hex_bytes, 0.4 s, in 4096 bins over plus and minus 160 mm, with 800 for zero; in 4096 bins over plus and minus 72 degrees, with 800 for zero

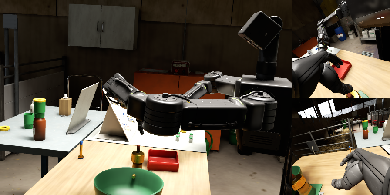R 24 379 1302, -28 58 -77, -94 0 34, 27, tips 12 12 104, 12 66 105, 5 36 62, -8 33 56, -18 33 50. L 24 322 1129, 27 96 -4, -55 12 -83, 55, tips 13 -6 105, 20 -74 105, 5 -73 105, -8 -34 56, -18 -33 50. Base. Camera 1339, 1 18 98, 100 -6 0

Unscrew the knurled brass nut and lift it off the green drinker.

7FD8007FC800800800AB08008008008008008008008008008008008008008008006DA8C9865722700A524FE800800800800800800800800800800800800800800800800800800
